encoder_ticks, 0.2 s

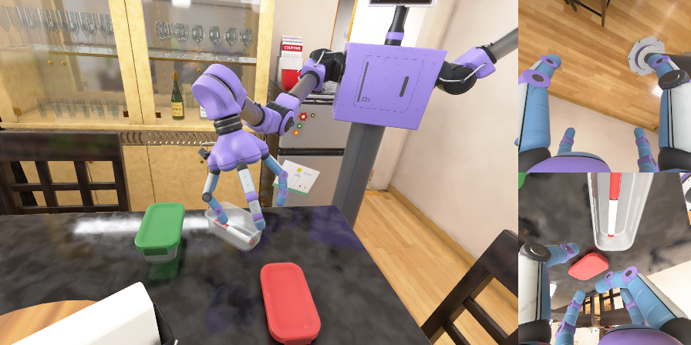R joints 58 20 58 93 -142 -59, 756 -370 142, 16 38 -91, -40 87 29, 115, tips 0 -74 179, -8 0 156, 0 61 180, -74 0 184. L joints -1 138 117 -69 82 -95, 444 406 292, 0 0 -100, 0 -100 0, 195, tips 0 110 179, 110 0 179, 0 -110 179, -110 0 179. Camera 1229 -282 494, -87 -15 -48, -21 98 7
2703,2280,2705,3103,437,1379,115,0,-74,179,-8,0,156,0,61,180,-74,0,184,2041,3623,3378,1266,2987,967,195,0,110,179,110,0,179,0,-110,179,-110,0,179

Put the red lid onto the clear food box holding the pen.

2703,2280,2705,3102,437,1379,127,0,-75,179,-19,0,143,0,74,179,-93,0,182,2041,3623,3378,1266,2987,967,195,0,110,179,110,0,179,0,-110,179,-110,0,179
